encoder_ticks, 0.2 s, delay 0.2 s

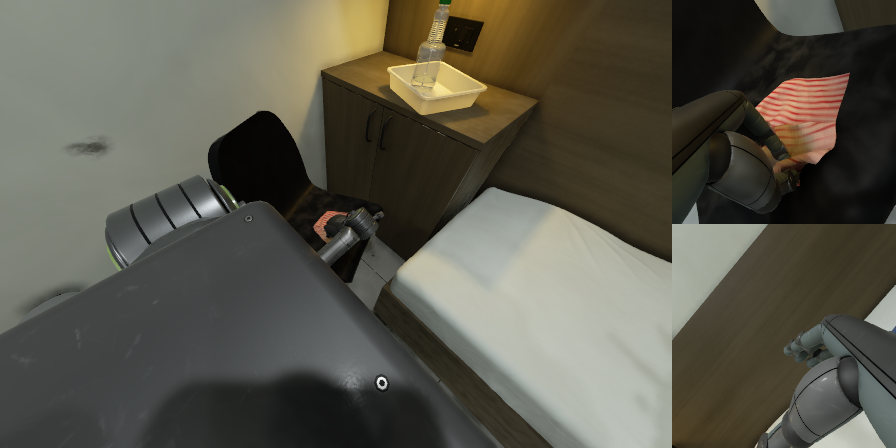R joints 2 51 93 145 -10 -10, 669 -519 761, 65 76 -1, 75 -65 13, 114, tips 18 -13 147, 25 124 148, 5 125 149, -15 125 145, -33 123 122. L joints 1 9 112 -29 -109 77, 449 423 454, -1 -1 -100, -4 -100 1, 0, tips 19 -44 145, 21 -62 146, 8 -53 76, -12 -50 68, -26 -49 61. Torso joints 481. Camera 101 54 1202, 40 46 -79, 76 -66 0
2069,2633,3102,3702,1935,1939,114,18,-13,147,25,124,148,5,125,149,-15,125,145,-33,123,122,2065,2146,3317,1715,805,2927,0,19,-44,145,21,-62,146,8,-53,76,-12,-50,68,-26,-49,61,481

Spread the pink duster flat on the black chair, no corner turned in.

2069,2633,3102,3702,1935,1939,114,18,-13,147,25,124,148,5,125,149,-15,125,145,-33,123,122,2069,2140,3340,1688,792,2896,0,21,-70,136,25,-36,135,8,-53,76,-13,-52,67,-26,-50,60,480
